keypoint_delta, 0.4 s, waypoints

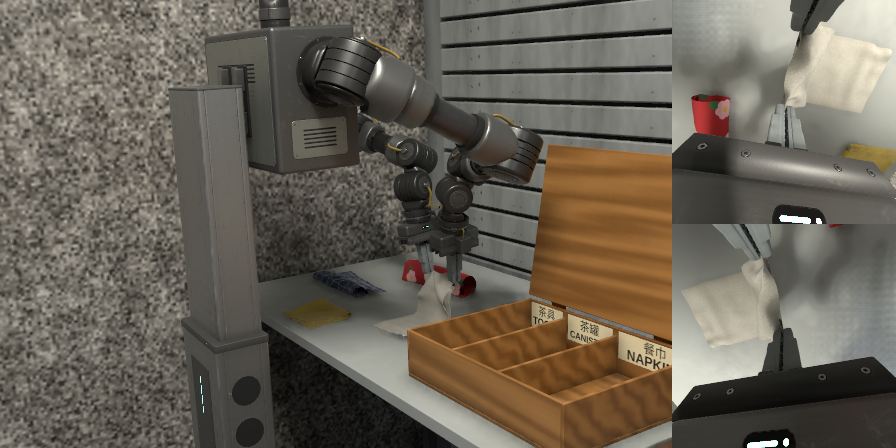R 254 525 1802, 1 99 17, 87 -9 49, 2. L 201 525 1891, 14 99 -8, -87 8 -49, 2. Base. Camera 639, -1 21 98, 100 6 0

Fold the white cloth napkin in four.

R465495480516500506508499501 L466497476514498512506497508 B500500500
